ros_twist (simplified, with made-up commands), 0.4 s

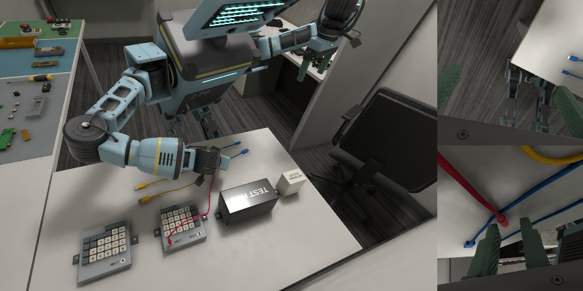R 390 -136 22, -41 57 -71, -81 -58 -1, 24. L 429 216 311, 0 0 -100, 0 -100 0, 110. Base. Camera 776 -466 628, -53 44 -73, 58 81 8

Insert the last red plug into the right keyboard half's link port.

right_twist: {linear: {x: -0.028, y: -0.021, z: -0.003}, angular: {x: 0.00, y: 0.00, z: 0.00}}
right_gripper: {position: 0.024}
left_twist: {linear: {x: 0.000, y: 0.000, z: 0.000}, angular: {x: 0.00, y: 0.00, z: 0.00}}
left_gripper: {position: 0.110}
cmd_vel: {linear: {x: 0.000, y: 0.000}, angular: {z: 0.000}}
